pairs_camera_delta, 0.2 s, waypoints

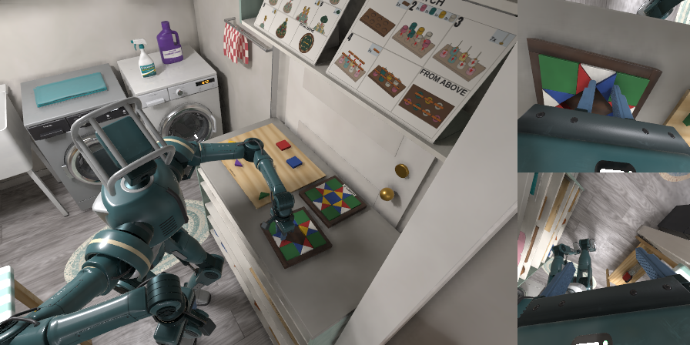R -179 376 729, 0 70 71, -19 70 -69, 110. L 89 248 1238, 0 70 72, -43 -65 63, 29. Base. Camera 1099, 0 -70 -72

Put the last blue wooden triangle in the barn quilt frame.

R: position x=+0 y=+0 z=+0 | L: position x=+0 y=+0 z=+0 grip=+4 | base forward=+0 left=+0 turn_left=+0.0
